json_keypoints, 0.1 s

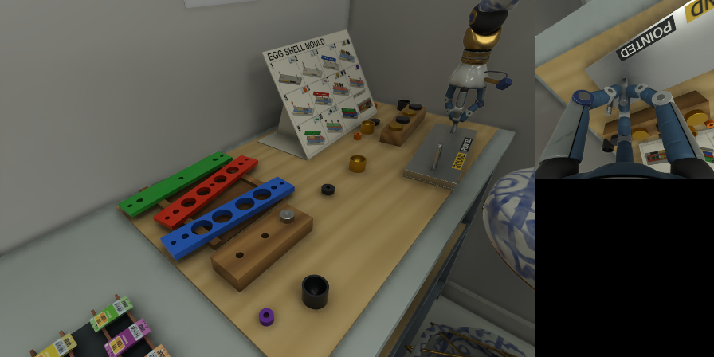R 386 -304 77, -1 -1 -100, 79 61 -2, 6, tips 0 -13 146, 9 5 146, -9 4 145. Base. Camera 201 628 425, 60 -58 -55, -72 -70 -5
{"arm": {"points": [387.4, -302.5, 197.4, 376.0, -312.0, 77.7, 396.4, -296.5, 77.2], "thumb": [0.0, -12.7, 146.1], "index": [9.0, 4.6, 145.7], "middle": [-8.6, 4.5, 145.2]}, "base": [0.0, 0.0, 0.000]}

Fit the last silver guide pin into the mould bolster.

{"arm": {"points": [387.7, -302.9, 197.2, 378.2, -310.3, 77.4, 394.1, -298.2, 77.0], "thumb": [0.0, -8.7, 144.1], "index": [4.0, 1.6, 142.7], "middle": [-3.6, 1.5, 142.2]}, "base": [-0.2, -0.1, 0.000]}
